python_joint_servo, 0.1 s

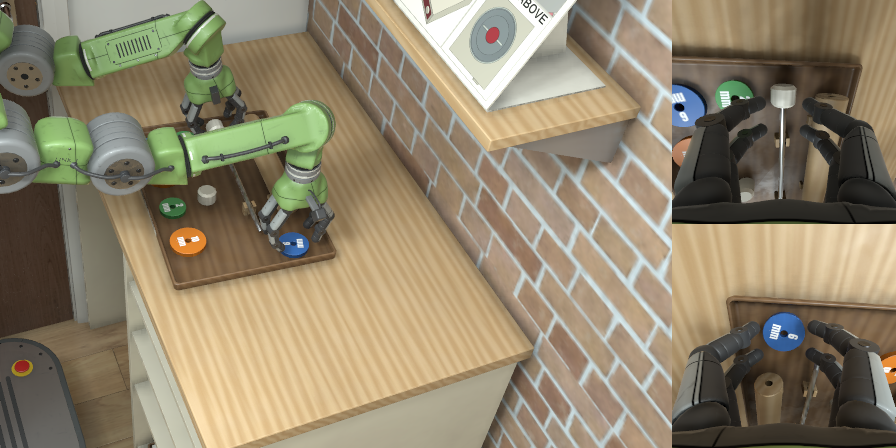R joints 3 22 39 35 140 118 -44, 619 -226 39, 0 0 -100, -100 -2 0, 53, tips 18 -34 147, 18 34 146, -18 34 146, -18 -34 147. L joints -17 14 24 74 126 128 -34, 581 87 57, 19 10 -98, 98 -5 19, 40, tips 18 28 146, 18 -28 147, -18 -28 147, -18 28 147. Torso joints 775. Base. Camera 55 -1283 1272, 37 60 -71, 90 -41 12
right.servo_j([0.052, 0.392, 0.677, 0.608, 2.446, 2.060, -0.771])
right.gripper.move(0.053)
right.move_thumb(0.018, -0.034, 0.147)
right.move_index(0.018, 0.034, 0.146)
right.move_middle(-0.018, 0.034, 0.146)
right.move_ring(-0.018, -0.034, 0.147)
left.servo_j([-0.291, 0.244, 0.415, 1.284, 2.198, 2.225, -0.591])
left.gripper.move(0.040)
left.move_thumb(0.018, 0.028, 0.146)
left.move_index(0.018, -0.028, 0.147)
left.move_middle(-0.018, -0.028, 0.147)
left.move_ring(-0.018, 0.028, 0.147)
torso.move(0.775)
base.move(0.000, 0.000, 0.000)

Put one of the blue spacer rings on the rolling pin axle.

right.servo_j([0.052, 0.400, 0.637, 0.611, 2.473, 2.013, -0.745])
right.move_index(0.018, 0.034, 0.147)
right.move_middle(-0.018, 0.034, 0.147)
right.move_ring(-0.018, -0.035, 0.147)
left.servo_j([-0.289, 0.254, 0.370, 1.272, 2.248, 2.148, -0.536])
